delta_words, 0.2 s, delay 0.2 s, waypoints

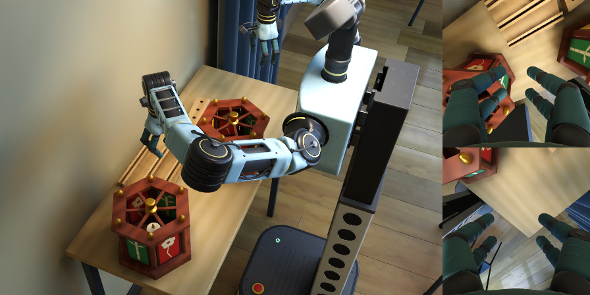R 161 1006 1368, 0 100 -1, -35 1 93, 59, tips 19 -38 131, 19 38 131, -19 38 131, -19 -38 131. L -140 1039 977, 0 100 0, 78 0 62, 28, tips 18 22 131, 19 -22 131, -19 -22 131, -19 22 131. Base. Camera 1285, 2 73 68, 100 -2 0

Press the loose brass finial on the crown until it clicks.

R away 4 tipaway 1 close 1t500501500i500500500m500500501r500500500 L right 0 tipaway 0 close 1t500500500i500500500m500500500r500500500 B500500500
